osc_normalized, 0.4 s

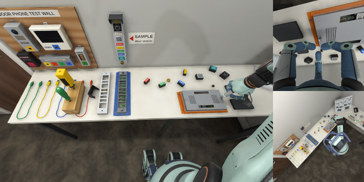R 376 -311 87, 16 -2 -99, 62 78 8, 18, tips 0 -17 133, 14 8 133, -15 8 133. Base. Camera 43 209 682, 52 -1 -85, -1 -100 0

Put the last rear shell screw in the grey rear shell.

[-0.004, 0.060, -0.001, 0.000, 0.000, 0.000, 0.75, 0.000, 0.000, 0.000, 0.000, 0.000, 0.000, 0.000, 0.000, 0.000, -0.001, -0.069, -0.003]
